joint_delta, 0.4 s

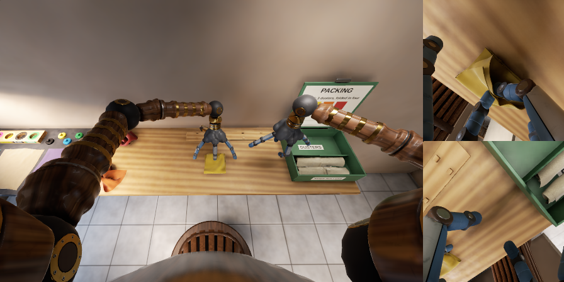R joints 72 75 -104 119 -110 86 48, 550 -347 159, 0 0 -100, -100 -3 0, 62, tips 0 -41 179, 146 0 157, 0 41 179, -146 0 157. L joints 14 70 -108 73 -78 82 58, 553 -22 38, -50 0 -87, 87 0 -50, 0, tips 0 11 177, 116 0 177, 0 -8 177, -115 0 177. Torso joints 459. Base. Head 0 56. Camera 109 -3 871, 55 0 -83, 0 -100 0

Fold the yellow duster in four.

R500500500500500500500499t500500500i500500500m500500500r500500500 L519518481566445450554500t500498499i513500493m500503498r487500493 B500500500
